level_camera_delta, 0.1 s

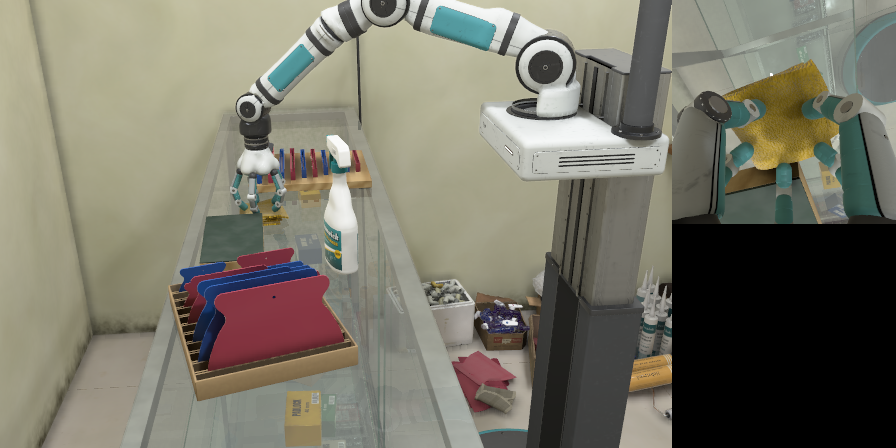R -205 653 1636, 1 100 -1, 41 -1 -91, 67, tips 0 -42 147, 40 -13 147, 24 33 146, -24 33 146, -40 -13 147. Base. Camera 696, -1 40 92, 100 2 0

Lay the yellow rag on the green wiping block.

R501514499500500500501t500500500i500500500m500500499r500500499l500500500 B500500500
